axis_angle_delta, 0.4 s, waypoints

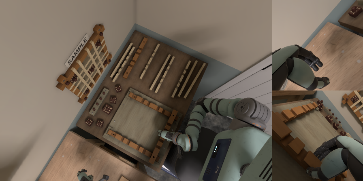R 274 -11 66, 0 0 -100, 100 1 0, 23, tips 13 22 104, 18 57 105, 3 58 105. L 545 359 110, 0 0 -100, -100 0 0, 25, tips 12 -20 104, 18 -58 105, 4 -58 105. Base. Camera 410 89 1091, 13 -25 -96, -88 -48 0

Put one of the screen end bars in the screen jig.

right position: -0.1 0.0 -1.4; rotation: -0.64 -0.77 0.00 1.1; gripper: 0.8; thumb: 0.1 1.5 -0.4; index: -0.1 -0.9 -0.3; middle: 0.0 -0.6 -0.2
left rotation: 0.97 -0.23 0.01 0.1; gripper: 2.5; thumb: 0.0 0.0 0.0; index: -0.1 0.0 0.0; middle: 0.0 0.0 0.0
